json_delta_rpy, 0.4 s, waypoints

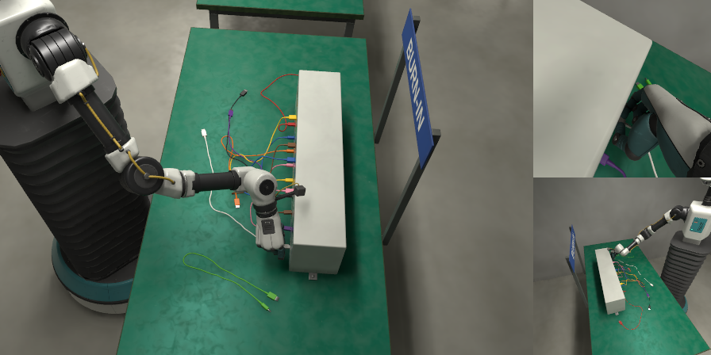R 284 -693 42, 26 -12 -96, -63 -77 -8, 2, tips 18 35 107, 18 57 108, 6 45 62, -10 43 55, -22 42 50. Base. Camera -206 -1154 1344, 38 43 -82, 77 -63 3

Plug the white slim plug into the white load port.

{"arm": {"position": {"x": 2.4, "y": -2.1, "z": 1.5}, "rotation": {"roll": 4.1, "pitch": -3.8, "yaw": -0.2}, "grip": 0.00, "thumb": {"thumb_x": 2.9, "thumb_y": 20.9, "thumb_z": -14.0}, "index": {"index_x": 3.6, "index_y": -16.6, "index_z": -11.5}, "middle": {"middle_x": 0.0, "middle_y": -0.2, "middle_z": -0.3}, "ring": {"ring_x": -0.2, "ring_y": -0.1, "ring_z": 0.4}, "little": {"little_x": 0.7, "little_y": -0.4, "little_z": 1.7}}, "base": {"forward": -0.1, "left": -0.3, "turn_left": 0.0}}
